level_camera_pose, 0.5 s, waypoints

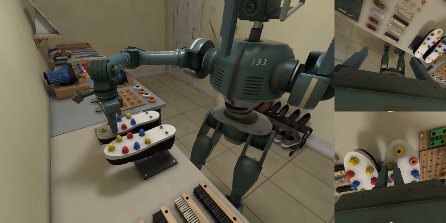R -193 356 476, 1 100 0, -53 1 85, 15. L 136 46 225, 0 100 0, -74 0 68, 110. Base. Camera 527, 0 52 86, 100 -1 0
R452589369501600500447501585015 L534511306500600500426500568110 B500500500

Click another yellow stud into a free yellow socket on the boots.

R452591369501600500447501585000 L534512306
